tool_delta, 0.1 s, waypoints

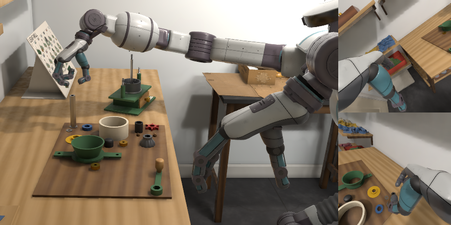R -317 498 1471, 18 95 -26, -84 1 -54, 17, tips 24 32 133, 25 85 135, 9 54 93. L 145 376 651, 0 100 0, 100 0 4, 119, tips 21 13 152, 30 -130 154, 6 -130 154. Base. Camera 665, 2 37 93, 100 -5 0

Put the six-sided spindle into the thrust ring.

R496508517499499500499t500500500i500500500m500500500 L501500499500500500500 B500500500
